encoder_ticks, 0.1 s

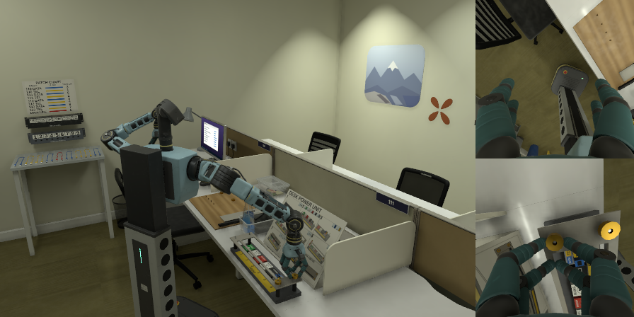R joints 69 133 -111 81 113 -58 161, 10 -700 839, -1 -1 -100, -74 68 0, 21, tips 18 -18 131, 19 19 130, -19 8 127, -19 -7 128. L joints 151 83 -114 126 -62 115 -22, 309 322 1127, 0 1 -100, 34 -94 -1, 112, tips 19 66 131, 19 -66 131, -19 -66 131, -19 66 131. Torso joints 673. Base. Camera -1107 -1225 1672, 79 55 -28, 57 -82 -2
2835,3563,786,2966,3328,1389,3880,21,18,-18,131,19,19,130,-19,8,127,-19,-7,128,3769,2993,749,3483,1348,3356,1796,112,19,66,131,19,-66,131,-19,-66,131,-19,66,131,673,0,0,2048

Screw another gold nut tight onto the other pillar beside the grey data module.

2855,3578,784,2974,3310,1380,3714,30,18,-24,131,19,25,130,-19,16,128,-19,-15,129,3769,2993,749,3483,1348,3356,1795,112,19,66,131,19,-66,131,-19,-66,131,-19,66,131,673,0,0,2048
